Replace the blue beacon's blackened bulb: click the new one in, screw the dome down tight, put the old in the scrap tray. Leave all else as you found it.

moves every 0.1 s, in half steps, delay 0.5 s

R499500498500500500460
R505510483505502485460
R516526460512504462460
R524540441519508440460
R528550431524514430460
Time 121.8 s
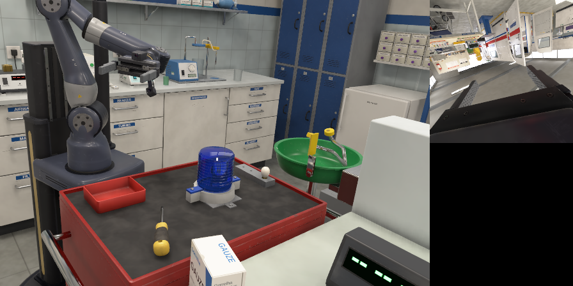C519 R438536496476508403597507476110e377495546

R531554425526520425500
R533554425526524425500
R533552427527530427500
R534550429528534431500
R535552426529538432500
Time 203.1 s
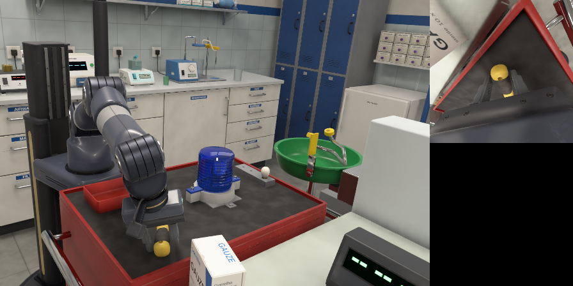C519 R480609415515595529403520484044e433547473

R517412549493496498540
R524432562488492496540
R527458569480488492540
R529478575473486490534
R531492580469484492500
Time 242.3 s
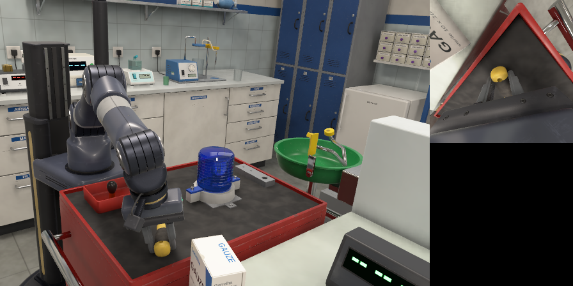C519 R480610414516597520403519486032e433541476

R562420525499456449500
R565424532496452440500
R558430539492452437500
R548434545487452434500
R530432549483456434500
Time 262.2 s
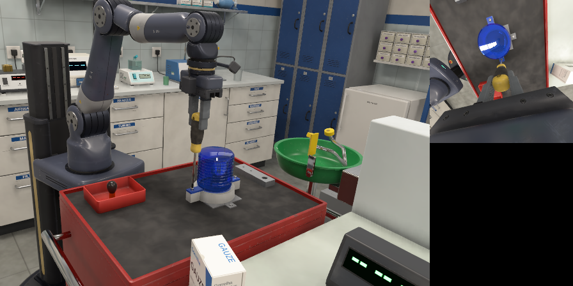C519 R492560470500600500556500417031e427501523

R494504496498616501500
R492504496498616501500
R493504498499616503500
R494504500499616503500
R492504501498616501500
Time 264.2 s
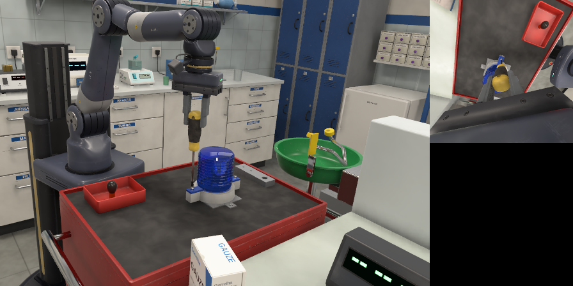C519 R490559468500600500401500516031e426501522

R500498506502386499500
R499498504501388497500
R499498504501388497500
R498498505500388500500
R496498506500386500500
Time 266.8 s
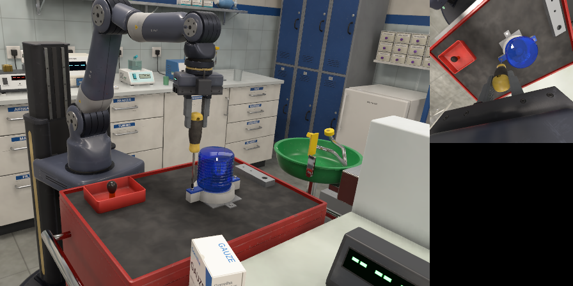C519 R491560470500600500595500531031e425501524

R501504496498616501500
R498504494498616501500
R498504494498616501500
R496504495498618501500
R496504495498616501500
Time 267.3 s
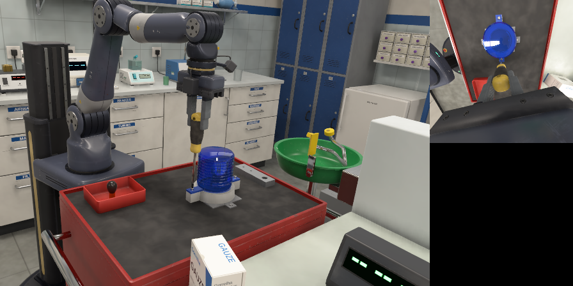C519 R492560470500600500573500432031e427501523

R494504496498616501500
R494504496499616503500
R494504496499618503500
R493504498499616503500
R492504501498616501500
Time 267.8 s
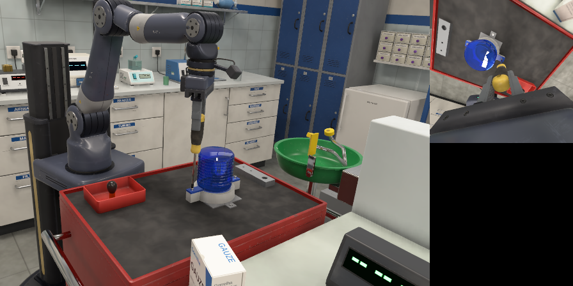C519 R492560469500600500474500403031e427502522

R492504501498616501500
R494504502499618503500
R494504502499614503500
R495502504499608503500
R496494501498568501500
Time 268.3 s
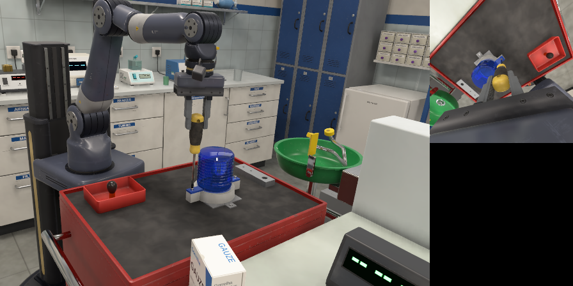C519 R491560468500600500403500477031e427502522

R498488501500518500500
R499488498500458500500
R499494498500410500500
R501498497500390500500
R503498497502386499500
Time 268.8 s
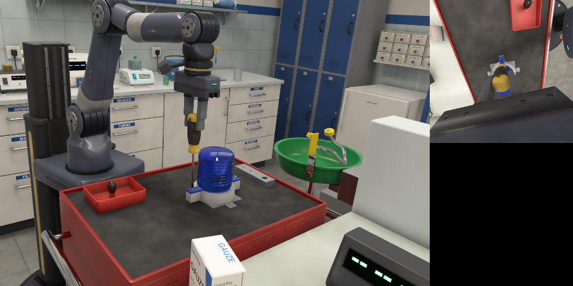C519 R490560469500600500432500573031e425501523

R504498499502386499500
R502498499502386499500
R503498501500386500500
R503498503500386500500
R501498504502386499500
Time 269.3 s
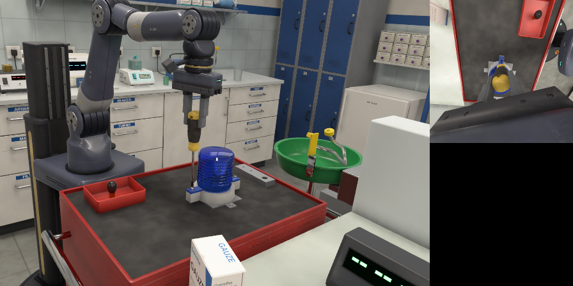C519 R490559468500600499411500546031e426501523

R501498502502386499500
R501498504502388499500
R500500506502388499500
R498500505502384499500
R498498505501386497500
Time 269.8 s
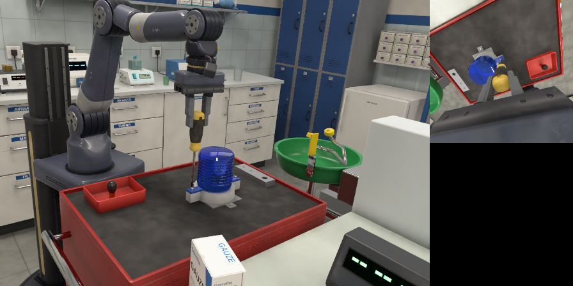C519 R492559468499600499424499435031e427502522

R498498505501386497500
R495498504500386500500
R495498504500388500500
R495498504502386499500
R494498502502386499500
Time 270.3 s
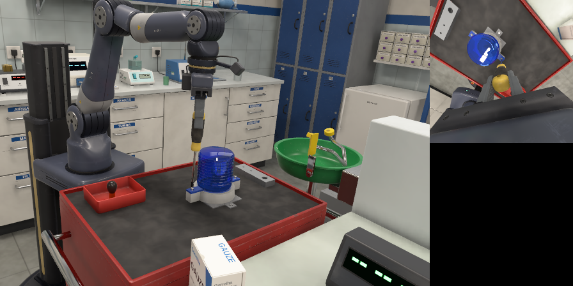C519 R492559469499600500522500402031e427502522

R494498500501386497500
R494498500501386497500
R494500500500392500500
R496508499500434500500
R496514501500478500500
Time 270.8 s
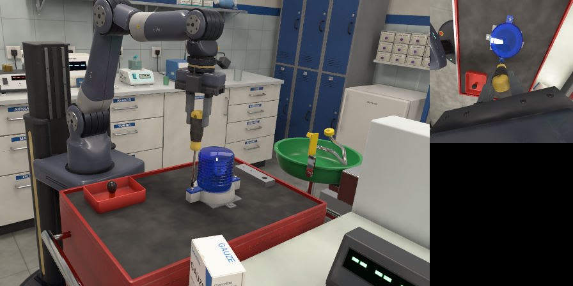C519 R492559470499600500596501473031e426501523

R496510501500496500500
hold
hold
R500504500500548500500
R502504499500596500500
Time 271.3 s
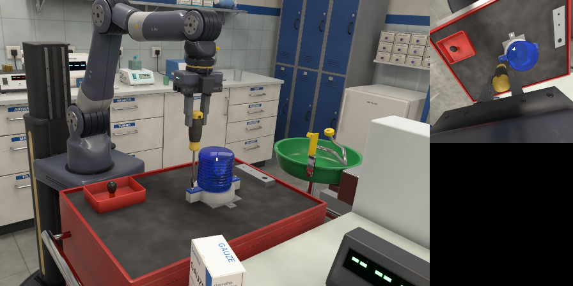C519 R491559470500600499581501559031e425501524

R504504499500614500500
R504504499498616501500
R504506499498618501500
R503506497498616501500
R502506495498616501500
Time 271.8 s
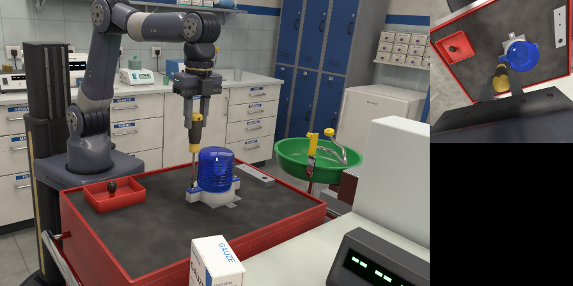C519 R490560470500600499586500551031e425501524

R502504495498616501500
R500504494498616501500
R500504494498616501500
R498504494498616501500
R496504495498616501500
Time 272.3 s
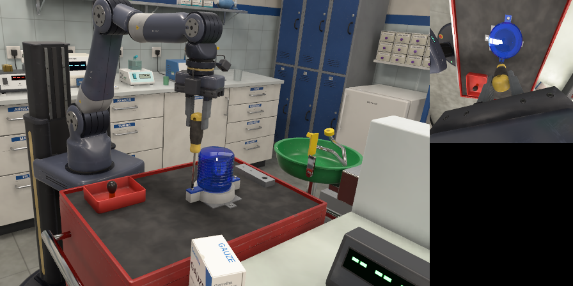C519 R492560470500600500586500449031e426501523

R496504495498618501500
R496504495498616501500
R494504496498616501500
R492504496498616501500
R493504498498618501500
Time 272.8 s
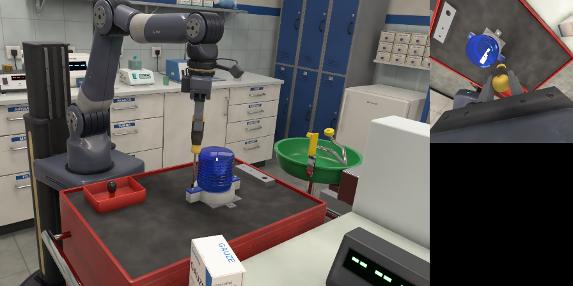C519 R492561469500600500496500400031e427502522

R493504498499616503500
R494504500499614503500
R494504502499616503500
R492504503499618503500
R495504504498610501500
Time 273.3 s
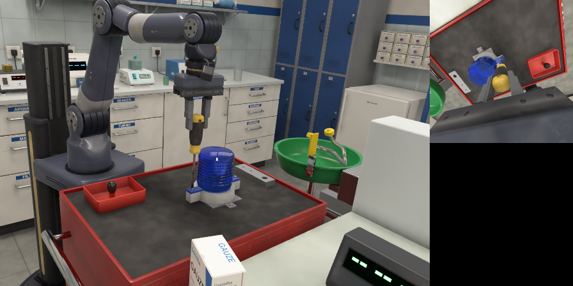C519 R491561468500600500410500457031e426502522

R496496501498568501500
R498488501501518502500
R499488498500458500500
R499494498500410500500
R501498497500392500500
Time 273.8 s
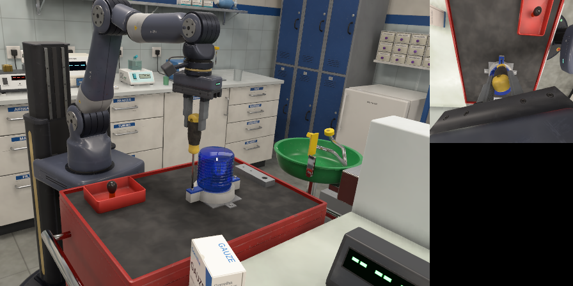C519 R490561468500600500419500559031e426501523

R503498497502388499500
R504498499502388499500
R502498499502386499500
R503500501502386499500
R503500501502384499500
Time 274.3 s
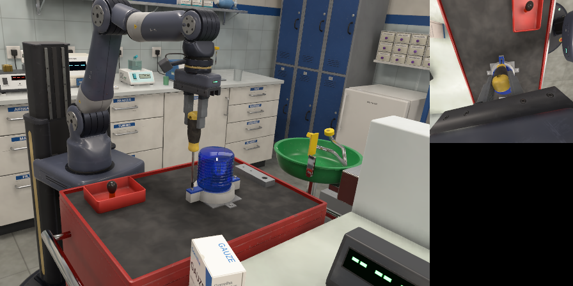C519 R490559468500600499416500555031e426501523

R503498503500386500500
R501498504499388498500
R499498504501388497500
R499498504502386499500
R499498504500386500500
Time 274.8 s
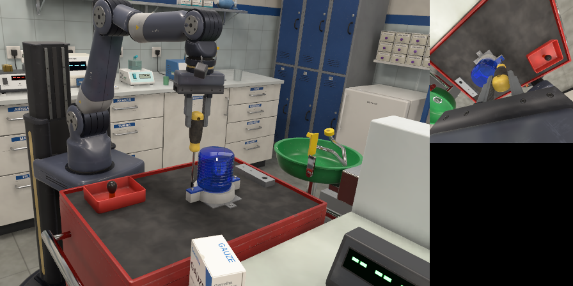C519 R491559468500600500412500453031e427502522

R498498505500386500500
R496498506502384499500
R496498506502386499500
R495498504502388499500
R495498504500388500500
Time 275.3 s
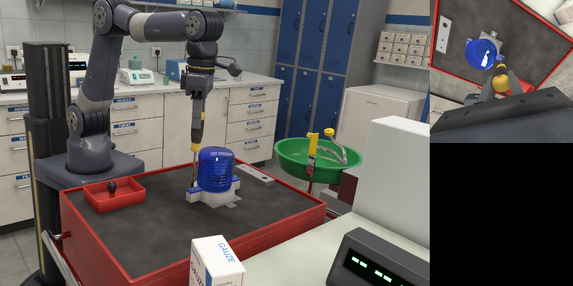C519 R492559469500600500489500401031e427502522

R494500502500386500500
R494498502502386499500
R494498500502386499500
R493500498501394497500
R494508500501434497500
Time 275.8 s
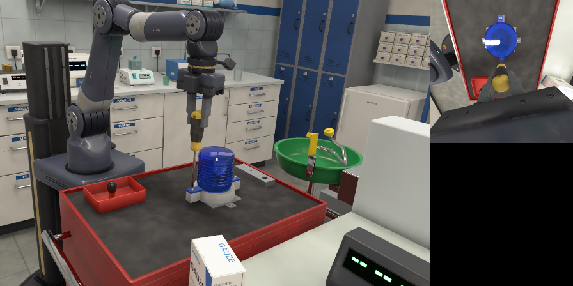C519 R492559470500600500588500453031e426501523

R496514501500478500500
hold
hold
R497504499
hold
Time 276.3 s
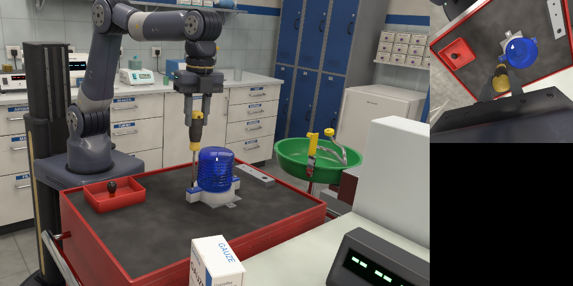C519 R491559470500600500589501546031e425501524

R499504498500508500500
R502506499500548500500
R503506501498592501500
R504506501498610501500
R503506497500614500500
R503506497500616500500
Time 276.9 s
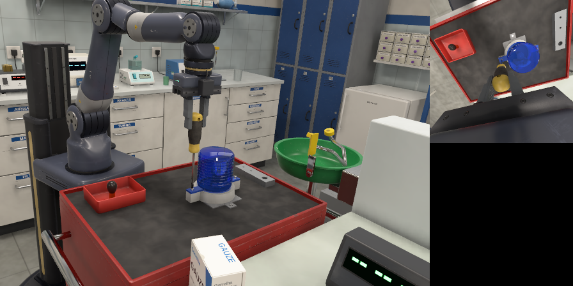C519 R490561470500600500578500562031e425501524

R503506497498618501500
R503506497499616503500
R502506495499614503500
R500506494498616501500
R498506494498616501500
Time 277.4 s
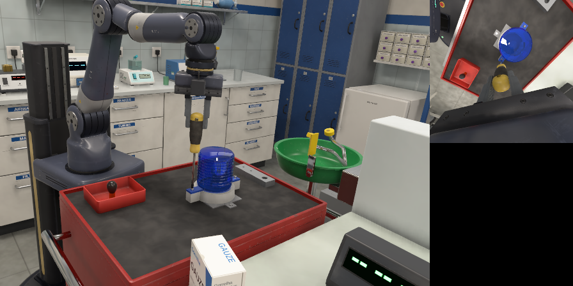C519 R491561471500600500600500501031e426501524

R498506494498616501500
R496506495498618501500
R496506495498618501500
R496506495499612503500
R496506495501586502500
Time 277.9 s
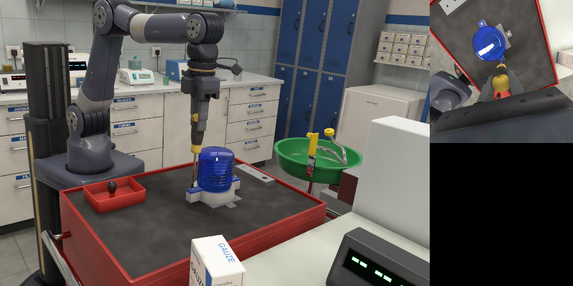C519 R492561470500600500547500412031e427502523

R498498501500484500500
hold
hold
hold
R498500501500498500500
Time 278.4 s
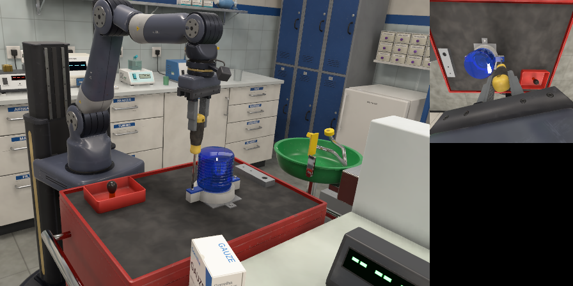C519 R492561468500600500438500421031e427502522

R498500501500500500500
R497502499500514500500
R497504499500530500500
R497504499500538500500
R497504499500540500500
R497504499500540500500
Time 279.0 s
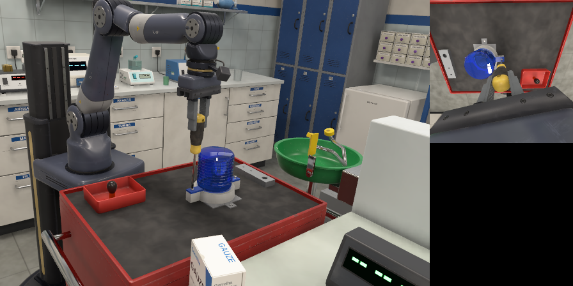C519 R492561469500600500444500417031e427502522

R497504499500540500500
R497504499500532500500
R497504499500522500500
R498504501500518500500
R498504501500518500500
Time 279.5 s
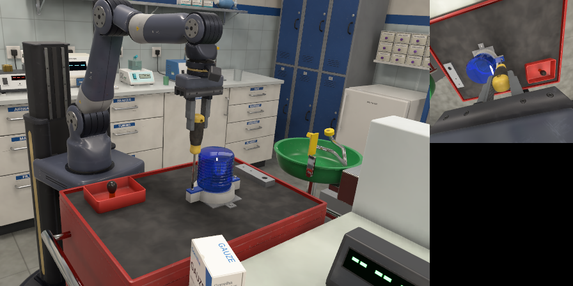C519 R492561468500600500424500435031e427502522

R498504501500518500500
R497504499500518500500
R497504499500518500500
R497504499500520500500
R497504499500520500500
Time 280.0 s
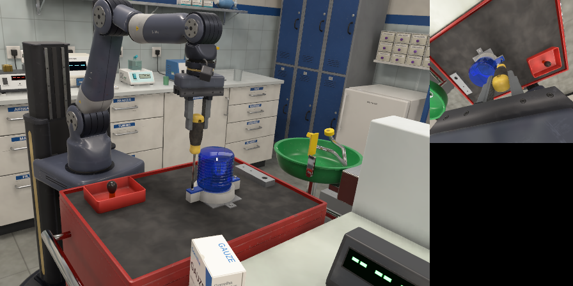C519 R491561468500600499412500452031e427502522

R498504501500518500500
R498504501500518500500
R498504501500518500500
R497504499500518500500
R497504499500520500500
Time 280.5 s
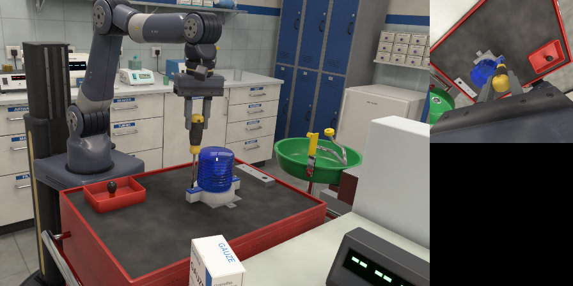C519 R491561468500600499407500463031e426502522

R497504499500520500500
R497504499500518500500
R497504499500518500500
R498504501500520500500
R498504501500520500500
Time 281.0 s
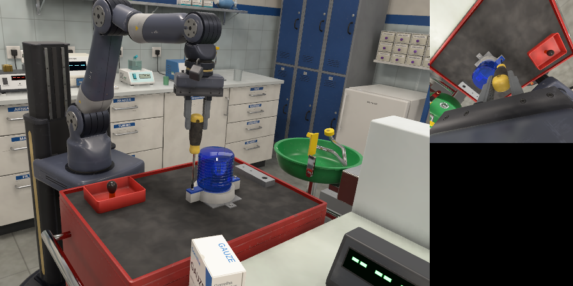C519 R491561468500600499404500473031e426501523

R498504501500520500500
R497504499500520500500
R497504499500520500500
R497504499500520500500
R498504501500520500500
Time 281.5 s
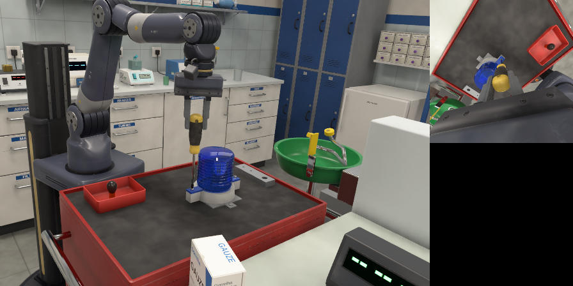C519 R491561468500600499401500486031e426501523

R498504501500520500500
R498504501500520500500
R497504499500520500500
R499504498500520500500
R499504498500520500500
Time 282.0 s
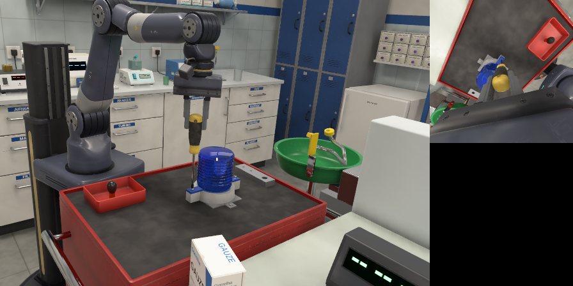C519 R491561468500600499400500498031e426501523

R498504501500518500500
R498504501500514500500
hold
hold
R499504498502496499500
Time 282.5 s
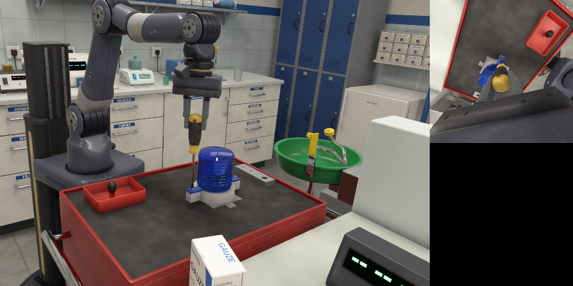C519 R491561468500600499400500510031e426501523

R499504498502486499500
R500496500500486500500
R499486503
R495460510
R492442524
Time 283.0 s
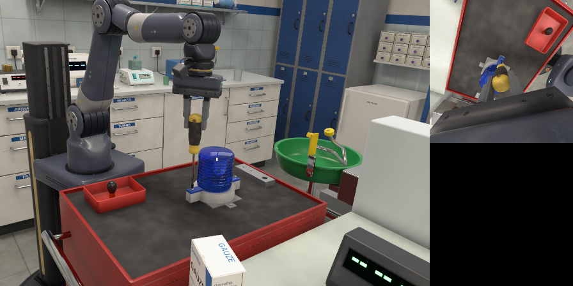C519 R491561468500600499401500513031e426501523

R482456562500498500500
R473482592500492500500
R482496587502468499500
R500498559502440499500
R515500537503416501500
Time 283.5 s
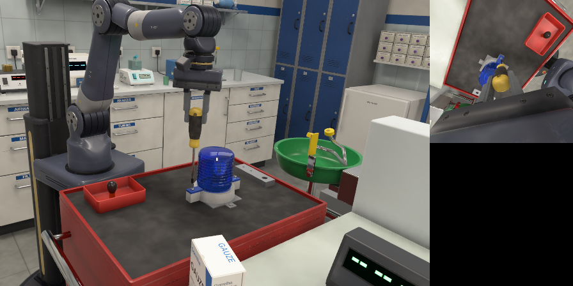C519 R490555470500600499400500506031e426501523

R523500524502402499500
R526500518502394499500
R526498518500394500500
R524498521500394500500
R524498521502396499500
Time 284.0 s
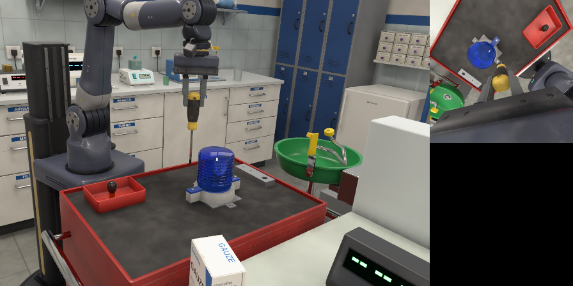C519 R488551489500600499404500473031e417496534

R523498522502394499500
R521500522501394497500
R519498523501394497500
R519498523502394499500
R519498523502392499500
